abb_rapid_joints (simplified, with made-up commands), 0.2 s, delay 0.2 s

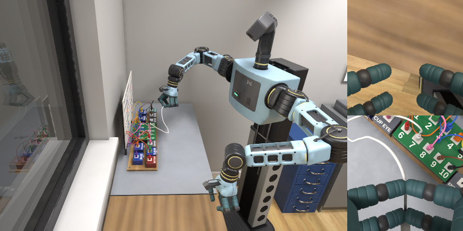R joints 103 91 -109 133 -100 69 -71, 399 -301 188, 28 13 -95, 41 -91 0, 0, tips 19 -4 109, 19 6 109, -19 6 108, -19 -6 108. L joints 103 81 -117 112 -97 70 -59, 434 379 135, 12 0 -99, 0 -100 0, 27, tips 19 22 109, 19 -21 109, -19 -22 109, -19 21 109. Torso joints 739. Base. Camera 839 910 854, -33 -81 -48, -93 35 4
T_ROB_R: MoveAbsJ [102.6,91.4,-108.8,133.0,-99.9,68.6,-71.3], v10, fine, tool0;
T_ROB_R: g_MoveTo 0.0;
T_ROB_R: Set_thumb [18.6,-3.9,108.8];
T_ROB_R: Set_index [18.6,5.8,109.0];
T_ROB_R: Set_middle [-18.6,5.9,107.9];
T_ROB_R: Set_ring [-18.6,-6.1,107.8];
T_ROB_L: MoveAbsJ [103.3,81.3,-117.5,111.6,-97.2,70.0,-58.5], v10, fine, tool0;
T_ROB_L: g_MoveTo 26.8;
T_ROB_L: Set_thumb [18.5,21.6,109.4];
T_ROB_L: Set_index [18.6,-21.4,109.2];
T_ROB_L: Set_middle [-18.6,-21.6,108.8];
T_ROB_L: Set_ring [-18.6,20.9,109.0];
Set_torso [739.3];
Set_base [0.0,0.0,0.0];

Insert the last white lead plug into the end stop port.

T_ROB_R: MoveAbsJ [102.5,95.4,-107.5,132.1,-98.1,70.1,-77.0], v80, fine, tool0;
T_ROB_R: g_MoveTo 0.3;
T_ROB_R: Set_thumb [18.6,9.0,96.9];
T_ROB_R: Set_index [18.6,-13.2,91.0];
T_ROB_R: Set_middle [-18.6,-10.1,91.9];
T_ROB_R: Set_ring [-18.6,9.8,91.8];
T_ROB_L: g_MoveTo 26.9;
T_ROB_L: Set_thumb [18.5,22.3,109.1];
T_ROB_L: Set_index [18.6,-21.4,109.3];
T_ROB_L: Set_middle [-18.6,-22.1,108.9];
